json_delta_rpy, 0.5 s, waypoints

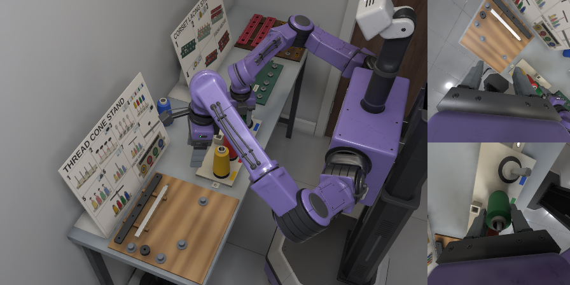R 440 22 98, 0 0 -100, -86 -50 0, 49. L 441 365 313, 15 9 -98, 50 -86 0, 64. Base. Camera 123 988 1131, 26 -61 -75, -92 -39 0

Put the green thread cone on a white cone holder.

{"right": {"position": {"x": -0.7, "y": 0.5, "z": -0.4}, "rotation": {"roll": 0.0, "pitch": 0.0, "yaw": 0.5}, "grip": 0.68}, "left": {"position": {"x": -0.3, "y": -0.1, "z": 0.2}}}
